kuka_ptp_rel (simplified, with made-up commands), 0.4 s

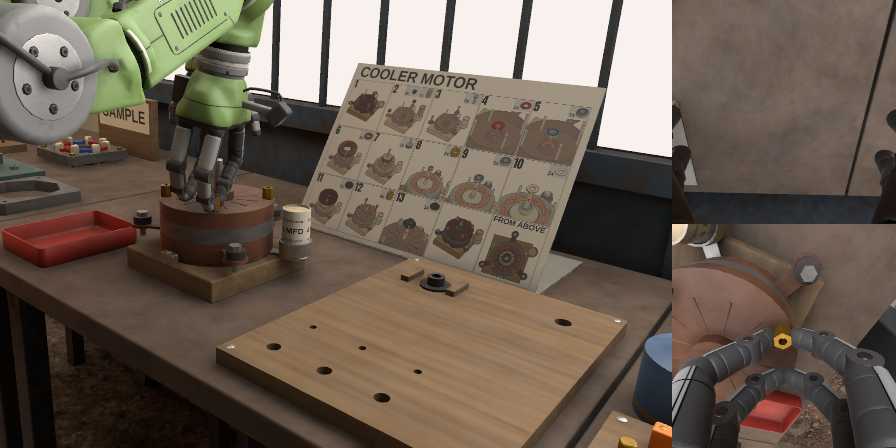R joints -31 -21 58 77 76 -153 -121, 364 24 101, -12 13 -98, -75 -67 0, 8, tips 18 -12 146, 18 11 146, -18 5 145, -18 -5 145. L joints 20 -1 64 43 129 136 37, 522 358 125, 0 0 -100, -31 95 0, 126, tips 19 86 139, 18 -86 139, -18 -86 139, -18 86 139. Torso joints 724. Base. Camera 81 -681 307, 54 79 -30, 83 -55 6

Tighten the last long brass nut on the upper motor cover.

R: PTP_REL {A1 -1.38, A2 -5.67, A3 3.02, A4 2.45, A5 -16.64, A6 16.78, A7 36.91}
R: GRIP(0.0)
L: PTP_REL {A1 -0.02, A2 0.05, A3 -0.04, A4 -0.02, A5 0.00, A6 -0.02, A7 0.03}
